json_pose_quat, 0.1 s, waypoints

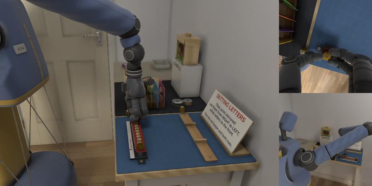R 721 -267 38, 0 0 -100, 45 -89 0, 13, tips 0 -18 157, 15 18 158, -15 17 159. Base. Camera 792 -1012 481, -6 91 -41, 100 7 0
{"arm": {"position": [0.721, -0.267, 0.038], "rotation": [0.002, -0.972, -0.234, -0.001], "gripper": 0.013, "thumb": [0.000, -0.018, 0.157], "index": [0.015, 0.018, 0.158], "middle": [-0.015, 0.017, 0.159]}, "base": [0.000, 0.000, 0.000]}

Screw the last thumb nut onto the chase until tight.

{"arm": {"position": [0.723, -0.267, 0.038], "rotation": [0.002, -0.987, 0.160, -0.002], "gripper": 0.000, "thumb": [0.000, -0.010, 0.153], "index": [0.015, 0.010, 0.155], "middle": [-0.015, 0.010, 0.155]}, "base": [0.000, 0.000, -0.001]}
